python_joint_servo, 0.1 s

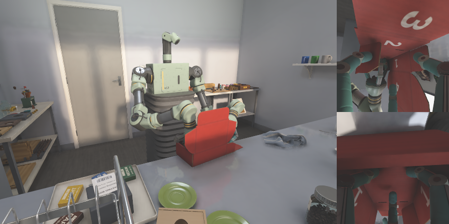R joints 48 16 -45 88 101 -127 -57, 519 -60 803, -1 25 -97, -88 46 12, 60, tips 0 -39 146, 33 18 146, -33 19 147. L joints 18 9 4 108 96 -116 -68, 507 116 841, 36 -73 -58, 65 64 -41, 90, tips 0 53 147, 47 -26 146, -45 -26 146. Torso joints 343. Base. Camera 1174 -491 1238, -88 38 -27, 40 92 -2
right.servo_j([0.845, 0.277, -0.782, 1.537, 1.763, -2.225, -0.992])
right.gripper.move(0.060)
right.move_thumb(0.000, -0.039, 0.146)
right.move_index(0.033, 0.018, 0.146)
right.move_middle(-0.033, 0.019, 0.147)
left.servo_j([0.319, 0.163, 0.073, 1.890, 1.674, -2.018, -1.193])
left.gripper.move(0.090)
left.move_thumb(0.000, 0.053, 0.147)
left.move_index(0.047, -0.026, 0.146)
left.move_middle(-0.045, -0.026, 0.146)
torso.move(0.343)
base.move(0.000, 0.000, 0.000)

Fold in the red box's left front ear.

right.servo_j([0.819, 0.273, -0.767, 1.529, 1.730, -2.204, -1.031])
right.gripper.move(0.070)
right.move_thumb(0.000, -0.046, 0.148)
right.move_index(0.041, 0.016, 0.148)
left.servo_j([0.328, 0.061, 0.068, 1.906, 1.495, -1.978, -1.160])
left.gripper.move(0.089)
left.move_index(0.046, -0.026, 0.146)
torso.move(0.342)
